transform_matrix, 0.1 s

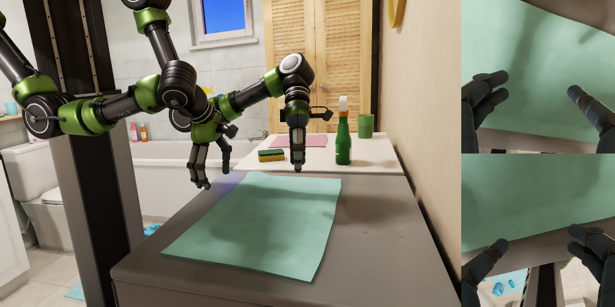R 424 248 954, -5 6 -100, 49 -87 -8, 69, tips 0 -44 145, 12 43 146, -12 43 147. L 467 456 955, 5 -7 -100, 81 -58 9, 70, tips 0 44 145, 12 -43 147, -12 -43 147. Camera 1120 -10 1191, -89 39 -25, 42 90 -9
right matrix: 0.870 0.489 -0.052 0.424 0.492 -0.868 0.063 0.248 -0.014 -0.080 -0.997 0.954; gripper: 0.069; thumb: 0.000 -0.044 0.145; index: 0.012 0.043 0.146; middle: -0.012 0.043 0.147
left matrix: 0.585 0.809 0.054 0.467 0.811 -0.581 -0.072 0.456 -0.027 0.086 -0.996 0.955; gripper: 0.070; thumb: 0.000 0.044 0.145; index: 0.012 -0.043 0.147; middle: -0.012 -0.043 0.147

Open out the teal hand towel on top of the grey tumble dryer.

right matrix: 0.783 0.618 -0.077 0.388 0.622 -0.778 0.086 0.286 -0.006 -0.115 -0.993 0.942; gripper: 0.070; thumb: 0.000 -0.045 0.145; middle: -0.012 0.042 0.146
left matrix: 0.711 0.698 0.082 0.537 0.703 -0.705 -0.095 0.455 -0.009 0.125 -0.992 0.944; middle: -0.012 -0.042 0.146
